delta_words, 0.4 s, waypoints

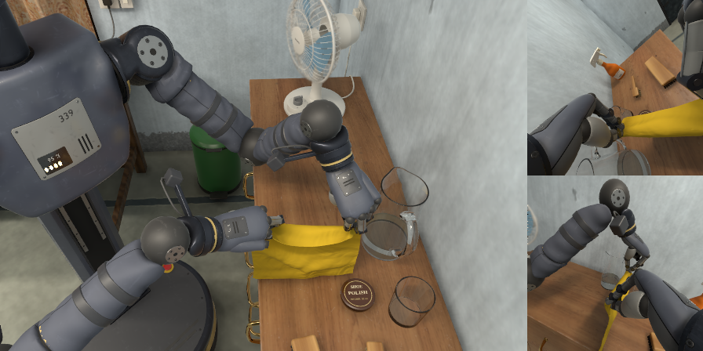R -9 640 462, 23 84 50, 95 -31 9, 0, tips 11 47 124, 24 47 125, 7 67 124, -10 42 60, -21 40 54. L 171 641 460, 24 97 10, -35 -1 94, 0, tips 15 -38 125, 23 -45 124, 7 -49 126, -10 -43 56, -22 -42 51. Camera 859, 0 74 68, 100 0 0

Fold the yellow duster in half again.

R left 3 down 33 away 34t505504499i498496498r500500500l500500500 L left 3 down 35 away 36 tipaway 0t501487496i499503498m499507497r499500499l501501501
